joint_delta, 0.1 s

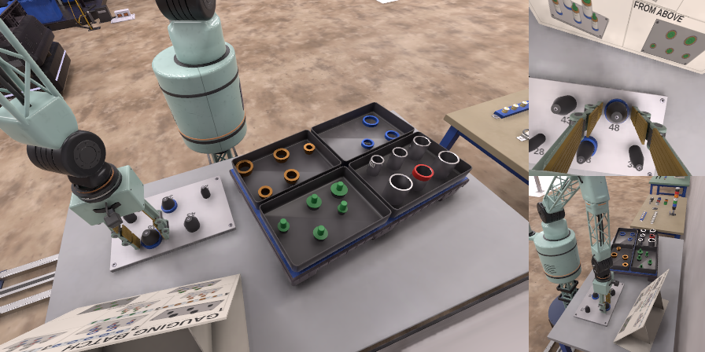R joints 122 51 129 3 0 -35, -276 -490 40, 0 0 -100, -100 0 0, 71. Torso joints 223. Base. Camera -26 -916 666, 16 62 -77, 94 -33 -7

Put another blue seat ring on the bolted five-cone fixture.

R500497501500502500500 B500500500
